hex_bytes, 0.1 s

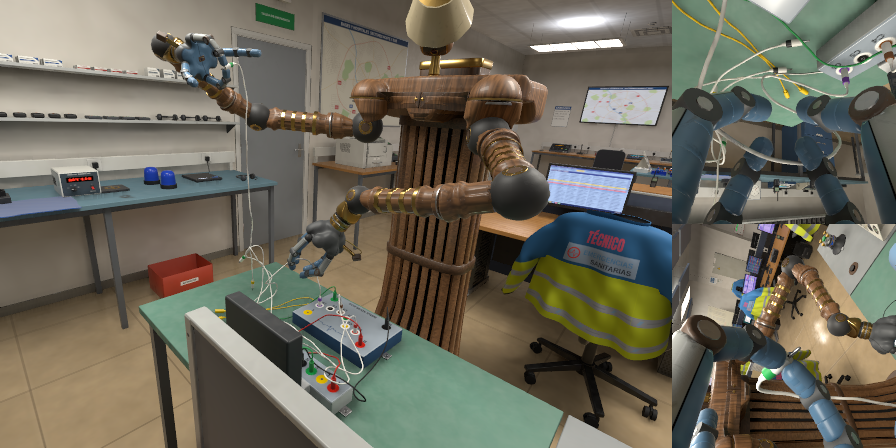R -313 -106 1063, 82 22 -52, 7 87 48, 4, tips 0 -11 163, 116 0 177, -1 12 163, -119 0 176. L -86 459 985, -58 81 10, 45 42 -79, 38, tips 0 29 179, 29 0 179, 0 -29 179, -28 0 179. Base. Camera 661, 2 30 95, 100 -5 0

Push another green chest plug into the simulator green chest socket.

8018027FC800800800FFF8008008008008008008008008008008008007FF7FD804800800800CE1800800800800800800800800800800800800800800800
